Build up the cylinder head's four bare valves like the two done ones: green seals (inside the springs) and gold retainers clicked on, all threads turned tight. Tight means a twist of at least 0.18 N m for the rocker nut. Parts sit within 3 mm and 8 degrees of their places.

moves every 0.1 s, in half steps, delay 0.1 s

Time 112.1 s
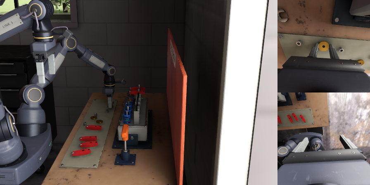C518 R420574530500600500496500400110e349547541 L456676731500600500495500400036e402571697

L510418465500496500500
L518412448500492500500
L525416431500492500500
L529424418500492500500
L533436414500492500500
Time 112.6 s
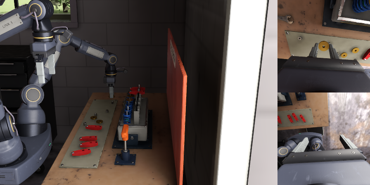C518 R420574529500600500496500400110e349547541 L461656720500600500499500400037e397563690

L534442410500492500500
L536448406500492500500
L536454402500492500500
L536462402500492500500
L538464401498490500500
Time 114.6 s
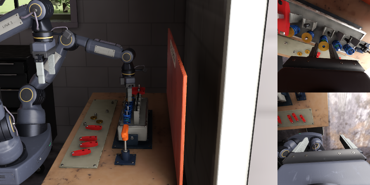C518 R420574529500600500496500400110e349547542 L487639654500600500519500402036e412563668

L496506500500536500500
L498502500500524498500
hold
hold
hold
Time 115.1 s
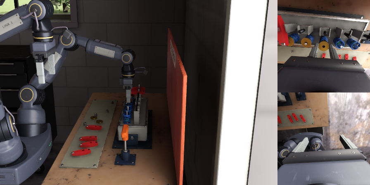C518 R420574529500600500496500400110e349547541 L487640655500600500495500400036e412564669

L498506500
L498512500
L498514500
L496516500
L496526500
L498534500
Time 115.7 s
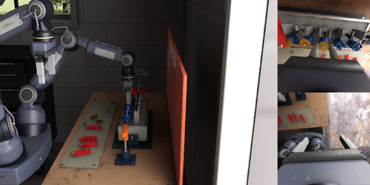C518 R420574529500600500496500400110e349547541 L487644655500600500495500400036e413564669

hold
hold
hold
hold
L496516500
L496506500
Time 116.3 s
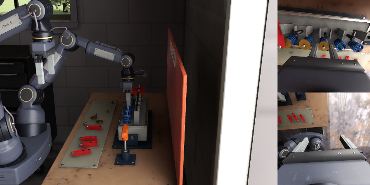C518 R419574529500600500496500400110e349547541 L487645655502600500495500400036e413565669

L496502500
L496498498500500502510
L498496498500500502509
hold
hold
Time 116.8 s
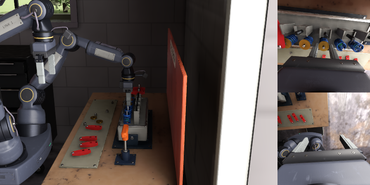C518 R420574529500600500496500400110e349547541 L487645655500600500495500400037e413565669

hold
hold
L498496502
L496486502
L496472500500500500503
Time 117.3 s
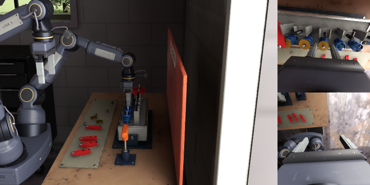C518 R420574529500600500496500400110e349547541 L487644654500600500495500400046e413565669

L496452498
L490440503
L464450524500494500500
L434474543500488500500
L416502557500484500500
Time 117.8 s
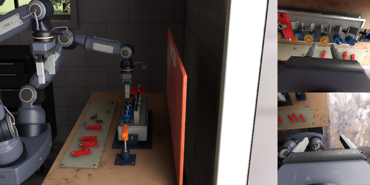C518 R420574529500600500496500400110e349547542 L484633656500600500497500400049e408561670

L412524558500482500500
L416540557500484500500
L417546555500484500500
L419550553500484500500
L421552551500484502500
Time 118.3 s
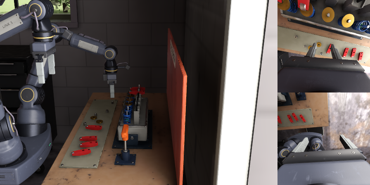C518 R420574529500600500496500400110e349547541 L463640671501600500512500401049e389554677

L425558548500484502500
L425564548500484500500
L431568546500484500500
L436572541502484500500
L453566529502484500500
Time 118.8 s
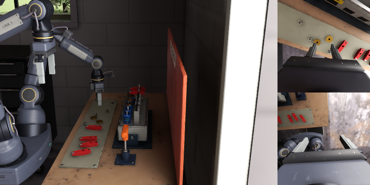C518 R420574529500600500496500400110e349547541 L443656684500600499526499404049e379553681

L468556520500484500500
L481540512500484500500
L490526505500484500500
L496514500500486500500
L498506498500488500500
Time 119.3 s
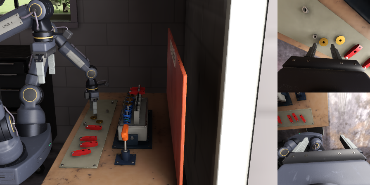C518 R420574529500600500496500400110e349547541 L435670689500600500540500408049e382554682

L500502498
hold
L498498500500498500500
hold
hold
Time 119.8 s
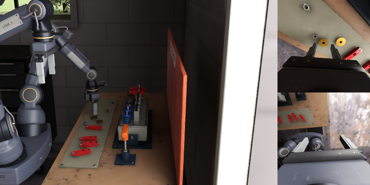C518 R420574529500600500496500400110e349547541 L435671689500600500546500411049e383554682

L500512500
L500524500
L498530498
L498528498
L496520500
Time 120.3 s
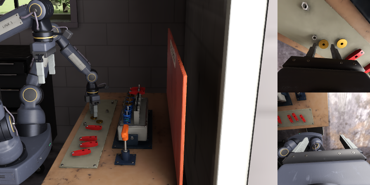C518 R420574529500600500496500400110e349547541 L436675689500600500546500411049e387555682

L496512500
hold
hold
hold
L498498500500500500460
L498498500500500500460
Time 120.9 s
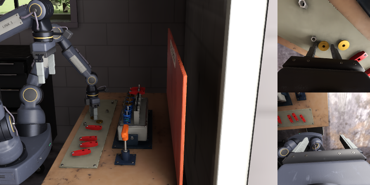C518 R420574529500600500496500400110e349547541 L435678689500600500546500411049e389556683

L498500500500500500460
hold
L498498498500500500460
hold
hold
hold
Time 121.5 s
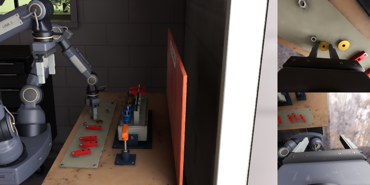C518 R420574529500600500496500400110e349547541 L435678689500600500546500411036e390557683

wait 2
L498486500
L498470500
L500450498
L503434494500502500500
L514422484500504500500
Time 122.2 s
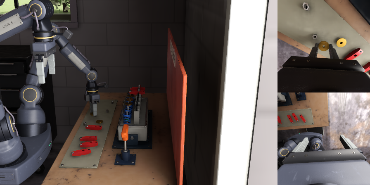C518 R420574529500600500496500400110e349547541 L435671689500600500546500411036e385555682

L525414471500506500500
L538420460500506500500
L547430451500508500500
L554438444500508500500
L558448439500506500500
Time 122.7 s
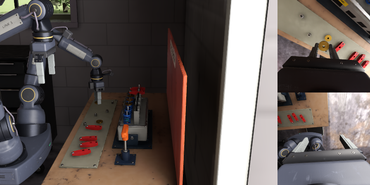C518 R420574529500600500496500400110e349547541 L445651680500600500540500409036e377552680

L560456437500506500500
L563460435500508498500
L563464433500508498500
L565468431500508500500
L567472430500508500500
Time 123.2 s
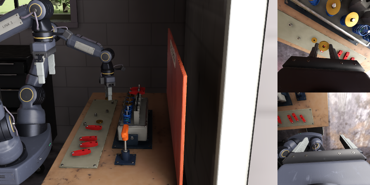C518 R420574529500600500496500400110e349547541 L462640663500600500535500406036e388553676

L567476430500506500500
L565482431500506498500
L565486431500508498500
L556492440500508498500
L543498453500506500500
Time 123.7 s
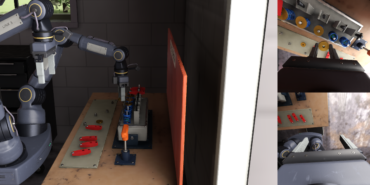C518 R420574529500600500496500400110e349547541 L480635644500600500528501404036e405559667

L531504468498506500500
L518508482498508498500
L507512493
L500512498
L496512500
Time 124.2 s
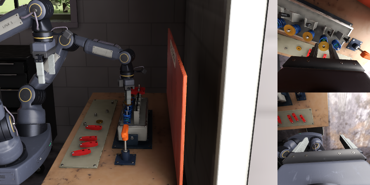C518 R420574529500600500496500400110e349547542 L486637638500600500523500403036e413563662

L498510502500502500500
L498506502500516500500
L498506500500530500500
L496506500500538500500
L496506500502536500500
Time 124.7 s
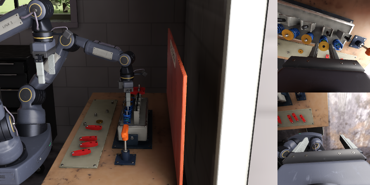C518 R420574529500600500496500400110e349547542 L486640638500600500509500400036e413563663

L498504500502522500500
L498500500500508500500
hold
L498498500
hold
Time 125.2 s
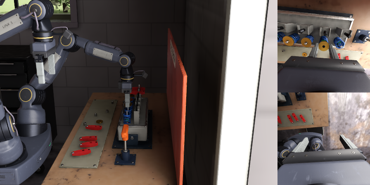C518 R420574529500600500496500400110e349547541 L486640638500600500495500400036e414564663

L498506500
L498510500
L498514500
L498516500
L496526500
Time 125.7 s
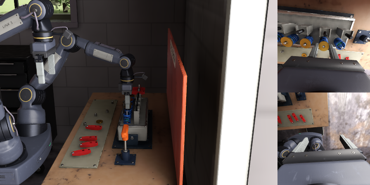C518 R420574529500600500496500400110e349547542 L486643638500600500495500400036e414564663

L498534500
hold
hold
hold
hold
L496514500
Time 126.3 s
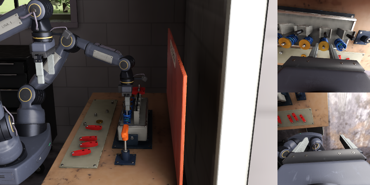C518 R419574529500600500496500400110e349546541 L486645638501600500495500400036e415565663

L496506500
L496502500
L496498500500502502510
hold
hold
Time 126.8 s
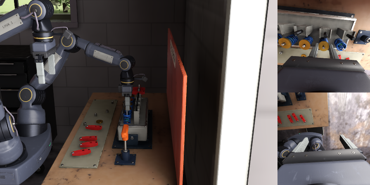C518 R420574529500600500496500400110e349547541 L486645638500600500495500400036e415565664

L498496500500500500500
L498494500
L498486500
L498472500500500500503
L498450500
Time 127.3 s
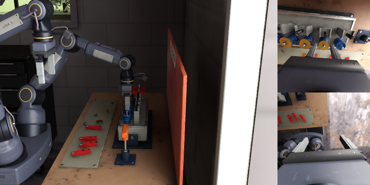C518 R420574529500600500496500400110e349547541 L486643638500600500495500400049e415565664

L490440505
L465460528
L439494553
L427526568
L425548569
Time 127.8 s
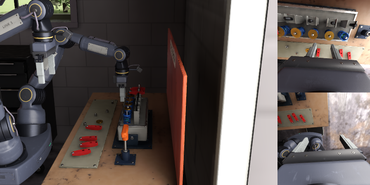C518 R420574529500600500496500400110e349547542 L478635646500600500495500400049e407560667

L427560564
L430562560
L430566560
L432568560
L434572559
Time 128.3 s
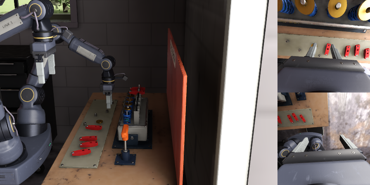C518 R420574529500600500496500400110e349547541 L459652662500600500495500400049e393555676

L438572555
L448562544
L463546532
L476532521
L485522512
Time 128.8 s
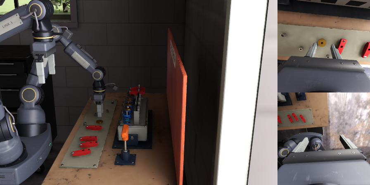C518 R420574529500600500496500400110e349547541 L447668674500600500495500400049e390556680

L492512505
L496506500
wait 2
L498498500
hold
L498500500
L498512500
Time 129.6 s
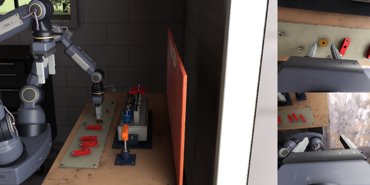C518 R420574529500600500496500400110e349547541 L445671675500600500495500400049e391556681

L498524500
L498530500
L498528500
L496520498
L496510498
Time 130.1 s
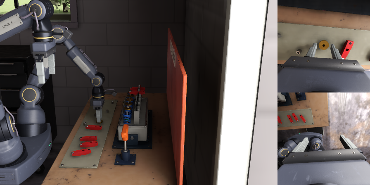C518 R420574529500600500496500400110e349547541 L445677675500600500495500400049e395558681

L498504500
hold
hold
L498498498500500500460
L496498498500500500460
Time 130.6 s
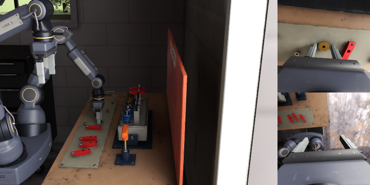C518 R420574529500600500496500400110e349547541 L445678675500600500495500400049e397559681

L498498498500500500460
L498500500
L498500500500500500463
hold
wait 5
L498486500
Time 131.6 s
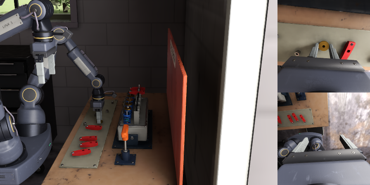C518 R420574529500600500496500400110e349547541 L445678675500600500495500400036e396559681

L500472498
L503450494
L508434485
L519420472500496500500
L529414457500492500500
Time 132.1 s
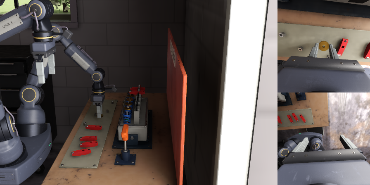C518 R419574529500600500496500400110e349547541 L447667673500600500495500400036e390556680

L538416446500490500500
L543422437500490500500
L549430432500490500500
L553438428500490500500
L554446426500490500500
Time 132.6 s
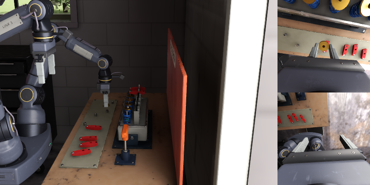C518 R420574529500600500496500400110e349547541 L459647658500600500504500400036e389554676

L556452423500490498500
L556458422500492498500
L558462419500492498500
L561470417500490500500e564526457
L560478419500490500500
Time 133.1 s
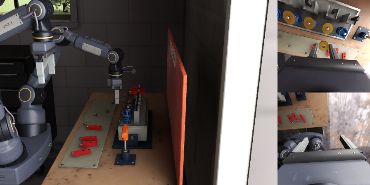C518 R420574529500600500496500400110e349547541 L474635637500600500513500401036e402557667

L549490430500490500500
L536502446500492498500
L523512467500490498500
L510516485498490498500
L504516496
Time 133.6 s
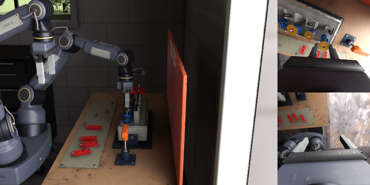C518 R420574529500600500496500400110e349546542 L485635622500600500522500403036e415564656

L500516502
L498514502
L498510500500502500500
L498506500502516500500
L498506500500530500500
